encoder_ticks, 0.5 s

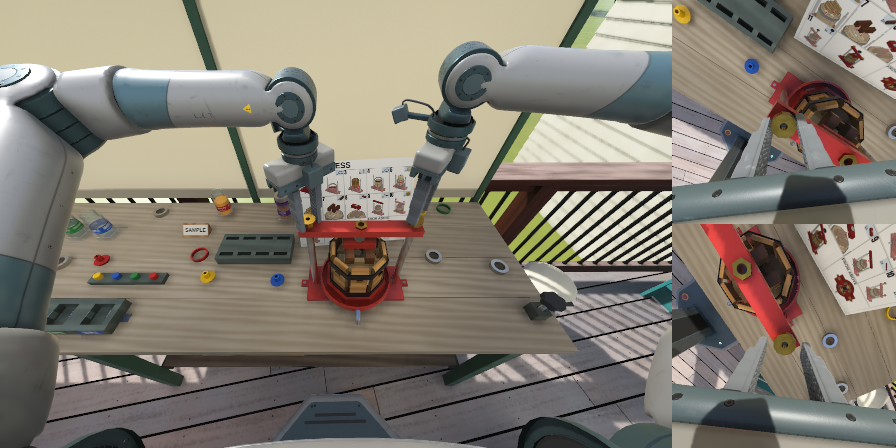R joints 111 44 -95 120 107 -91 -155, 498 -193 322, 0 0 -100, 78 -62 0, 49. L joints 103 25 -90 114 -76 90 130, 501 54 293, -1 0 -100, 66 -75 0, 35. Torso joints 738. Base. Head -1 46. Camera 136 -3 664, 69 -1 -72, -2 -100 0
3306,2545,972,3417,3270,1016,282,49,3225,2335,1019,3348,1178,3067,3529,35,738,0,0,2048,2035,2572

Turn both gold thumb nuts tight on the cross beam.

3288,2550,949,3430,3242,1042,280,44,3224,2335,1018,3349,1175,3066,3530,25,738,0,0,2048,2035,2572
